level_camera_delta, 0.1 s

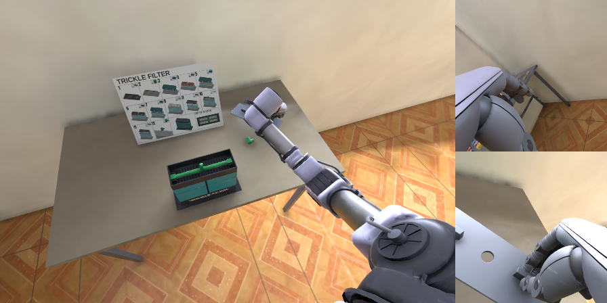R 177 664 589, 0 100 0, 54 0 84, 2, tips 14 39 124, 21 56 125, 5 55 125, -12 42 56, -28 39 51. L -530 506 -125, -36 93 5, 83 34 -45, 96, tips 15 12 123, 26 -105 124, 5 -106 125, -16 -106 122, -40 -102 103. Base. Head -46 57. Camera 1577, 0 84 54, 100 0 0

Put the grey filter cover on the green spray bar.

R500500500500500500498t505535481i498482492m500482490r500499500l500500500 L500500500 B446497521
